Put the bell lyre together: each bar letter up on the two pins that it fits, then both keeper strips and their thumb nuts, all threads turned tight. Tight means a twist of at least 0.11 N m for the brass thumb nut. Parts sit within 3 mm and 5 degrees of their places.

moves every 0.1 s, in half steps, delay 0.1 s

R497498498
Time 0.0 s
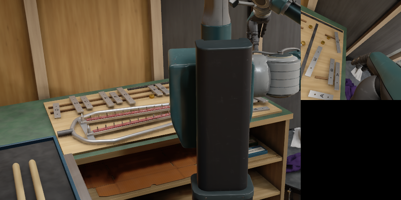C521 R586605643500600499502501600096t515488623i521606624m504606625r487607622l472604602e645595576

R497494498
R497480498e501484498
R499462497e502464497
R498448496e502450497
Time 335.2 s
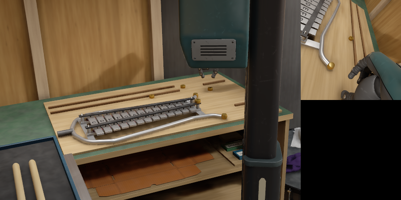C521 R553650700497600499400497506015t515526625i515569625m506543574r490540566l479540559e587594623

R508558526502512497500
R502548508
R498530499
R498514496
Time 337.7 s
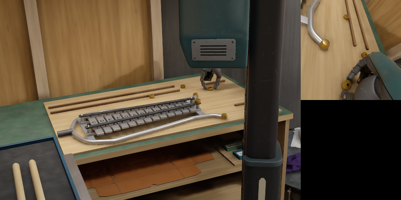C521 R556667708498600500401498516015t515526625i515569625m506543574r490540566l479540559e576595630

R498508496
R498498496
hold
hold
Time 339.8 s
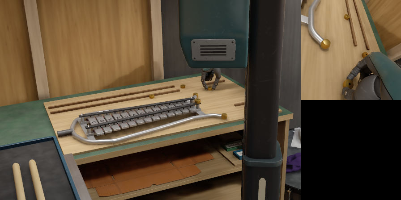C521 R556665708498600500401498516006t515533624i516564625m506544568r490540560l479541554e577595629

R497432493500490500500m500500497l500500498
R491424480500474500500
R482430461500454500500m500500497r499501498l500501498
R473452441500440500500t501513496i501487497m500501498
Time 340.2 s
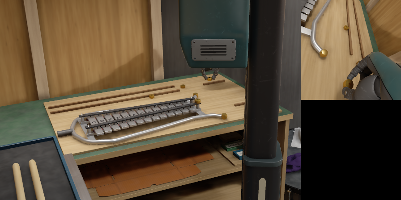C521 R555653706498600500400498504006t515533624i516564625m506544565r491540558l479541552e582592629

R466474430500436500500i502486496m500501498r500501499
R462492420500436500500i502486496r500502499
R461498418500436500500
R461500418500436500500
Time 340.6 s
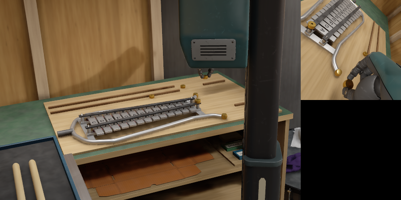C521 R548648690498600500410499456006t515533624i516564625m506545563r490542556l478542551e585592626

R463500419497436501500
R463502419497434501500e503494502
R462500420500434500500
R462502420500442500500
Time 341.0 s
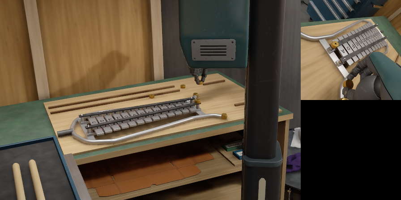C521 R542648676499600499434498425006t515533624i516564625m506545563r490542556l478542551e587592624

R462504420499454502500
R469512432497470501500
R479520454499484502500
R489520477
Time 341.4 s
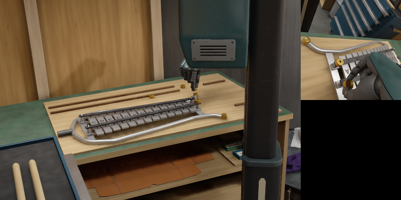C521 R535650662499600499458498409006t515533624i516564625m506545563r490542556l478542551e588592622

R494510491500500500500t501509497i501491497r500501500
Rt501505498i500495498
Rm500500501r500500501l500500501
Rm500500502
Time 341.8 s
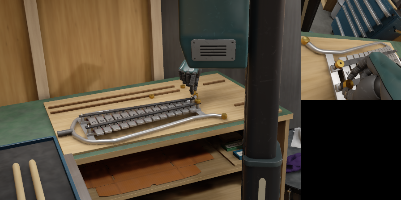C521 R534652661499600499459498409007t515533624i515564625m506545563r490543556l478542551e588594621

Ri501494499
hold
R501500498
hold
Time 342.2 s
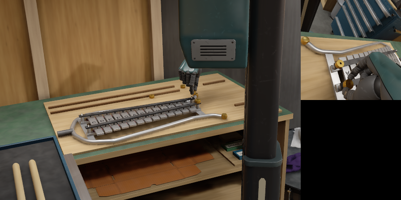C521 R534652661498600499459498409007t515533624i515565625m506545564r490542557l478542552e588594621

Rt500507498i501493498
Ri501492498
hold
Rm500500499
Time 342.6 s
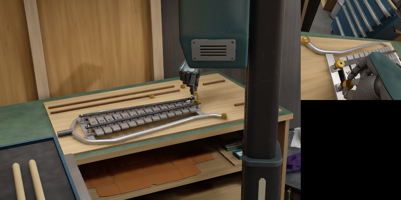C521 R534652661498600499459498409007t515533624i516565625m506545564r490542557l478542552e588594621

hold
R498504496498500503500
R494508494497500505500
R493508496497500505500
R493506496
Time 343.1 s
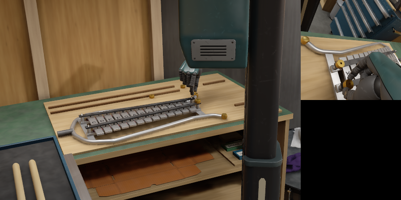C521 R534653660497600498459496409007t515533624i516564625m506545563r490542557l478542552e588594621

R495504497
R495504497
R497504498
R497504498
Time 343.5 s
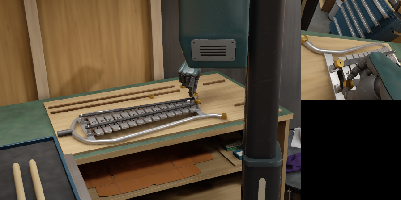C521 R533654660495600497459495409007t515533624i516564625m506545563r490542557l478542552e587595621

hold
R499502497
R499504497
R499506497
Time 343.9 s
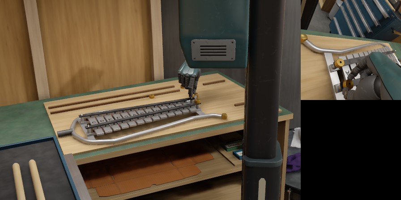C521 R533655660495600497459495409007t515533624i516564625m506545563r490542557l478542552e587595621

hold
R499504497
R499506497t501508498i501492498r500501499l500500499
R498498499t501509498i501491498
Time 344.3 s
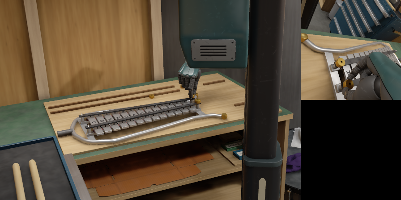C521 R533656660495600497459495409007t515533624i516564625m506545563r490542557l478542552e587596621

Rt501510497i501490497
R498498499
Rm500500499
Rt501509498
hold
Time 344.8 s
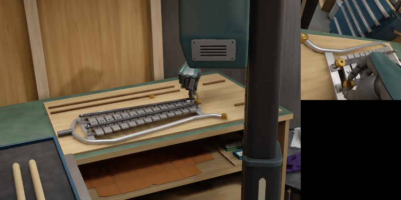C521 R533656660495600497459495409006t515534624i515564625m507545563r490543556l478542551e587596621

Rt500508498
R497498501499500497500t500504499i501496499
R495498504501500494500t500500499i500501500
R489496510501500494500t500499500i500501500
R482496517t500498500i500501500
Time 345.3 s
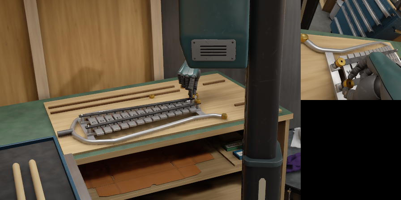C521 R533655661498600497459497409008t516533624i515568626m507545563r490543556l478542551e586595622

R484498526t500498500
R493500531
R508500526i500496499
R522498518
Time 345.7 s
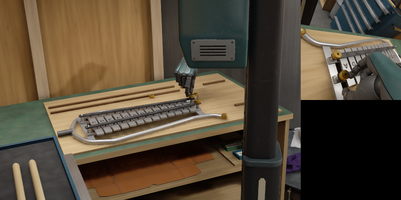C521 R531655666498600497459497409011t515531624i515569626m507545563r490543556l478542551e582594626

R532498505i501496499
R533498492
R532500475
R519500465i500502501
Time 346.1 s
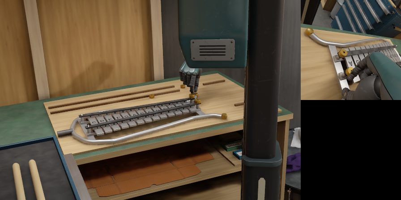C521 R537655666498600497458497409007t515531624i516562624m507545562r490543556l478542551e586593624

R500500465i500504501
R484500472i499504501
R474500482t500498500m500500502r500499501l500500501
R470500491
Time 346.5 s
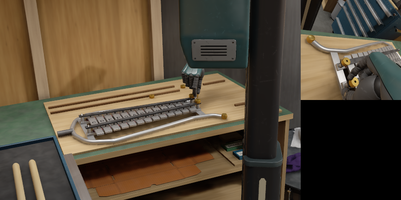C521 R536655661499600497459497409009t515531624i516565625m507545563r490543556l478542551e588595621

R469498505i499503500m500500501r500500501
R472498516
R480500525i500499500
R492500528i500498500
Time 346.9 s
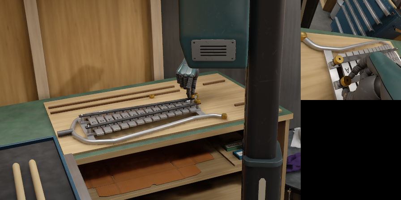C521 R531655663499600497459497409013t515530624i515570625m507545564r490543557l478542552e584595624

R508500526i500497500
R521498520i500496499
R531498507
R535498493i501497500
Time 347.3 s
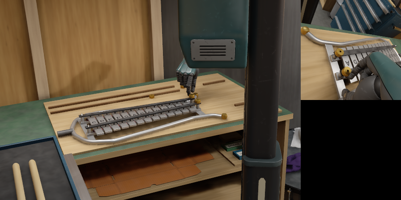C521 R532655668498600497458497409012t515529624i514568625m507544564r490543557l478542552e582594626

R532500475
R520500463
R501500463i500504501
R487500468i499506501
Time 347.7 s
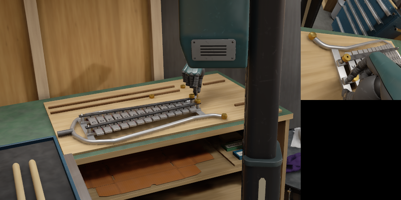C521 R538655664498600498458497409009t515529624i516563625m507544564r490543557l478542552e587594623

R474500482t500499500i499503500m500500502r500499501l500499501
R469500493
R468500506i499503500
R472498516l501500500
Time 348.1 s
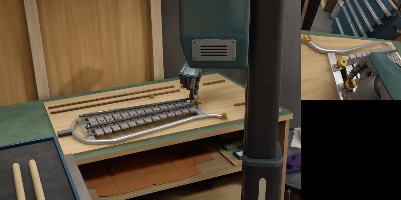C521 R534655660499600497459497409013t515529624i515568625m507544566r490542558l477541553e587595621

R483498525i500499500
R494500529i500497500
R508500526
R521498520i500496499
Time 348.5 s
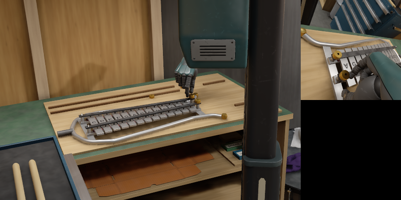C521 R530656666499600497459497409013t515529624i515569626m507544566r490542558l478541553e583595625

R532498505i501496499
R536500491
R532500475i501498500
R519500465
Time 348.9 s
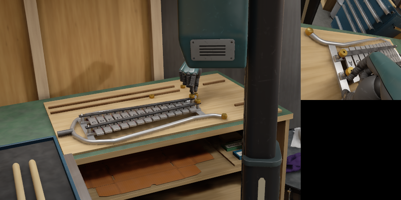C521 R536656667498600497458497409010t515528624i515563624m507544566r490542558l478541553e584594625

R503500464i500503501
R487500468i499505501
R475500480i499504501r500500501l500500501
R467500492
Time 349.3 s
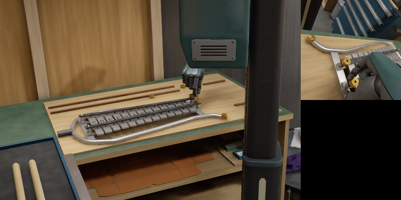C521 R537655661499600498459497409011t515529624i516564625m507544566r490542558l478541553e588595621

R468500506i499504501
R471498517
R483498525
R494498529i500497499
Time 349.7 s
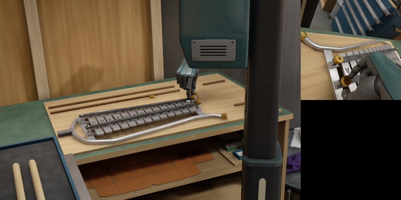C521 R531656663499600497459497409014t515529624i515570626m507544566r490542559l478541554e583595624

R508500526
R521500520i500496499
R532500505i500496499
R536498491
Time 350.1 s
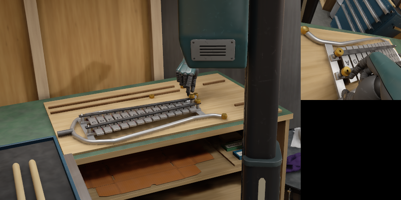C521 R533656668498600498458497409012t515528624i515567625m507544566r490542559l478541554e582594626

R532500475i500497500
R519500465
R502500466i500503501
R487500468i499505501
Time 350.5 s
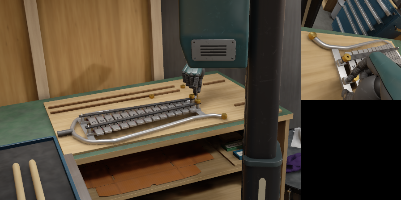C521 R538656664498600498458497409009t515528624i516561624m507544566r490542559l478541554e586594623

R475500480i499506501
R469500490i499505501
R472500499i499505501
Ri499502500
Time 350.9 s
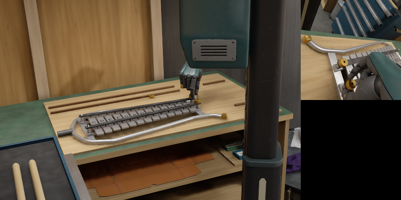C521 R534656660499600497459497409013t515529624i515568626m507544566r490542559l478541554e587596621

hold
Ri500499500
Ri500498500
R497498501
R490498508i501497499
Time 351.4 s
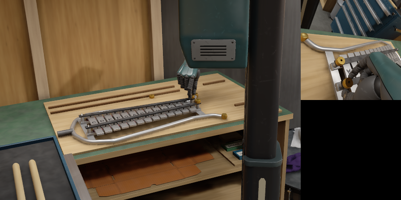C521 R533656661499600497459497409013t515528624i515569626m507544566r490542559l478541554e586596622

R484498518
R489500526i501496499
R498500529i500495499
R515500525i500494499
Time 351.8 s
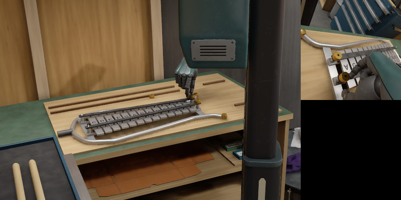C521 R530656665498600497459497409014t515528624i515570625m507544566r490542559l478541554e583596625

R527500514i501494499
R533498499
R531498484
R523500470
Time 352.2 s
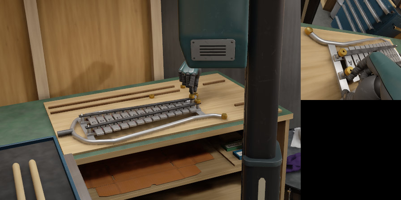C521 R535656668499600497458497409010t515528624i516563624m507544566r490542559l478541554e583594626

R509500466i500502501e519498484
R492500467
R480500476i499504501
R471500487
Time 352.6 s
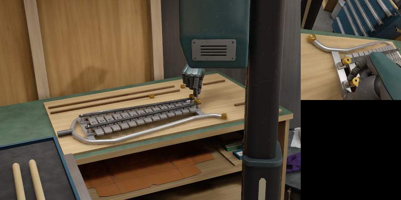C521 R537656661499600497459497409010t515528624i516562625m507544566r490542559l478541554e588594621

R468498499i498506501
R468498511
R473500521
R486500527
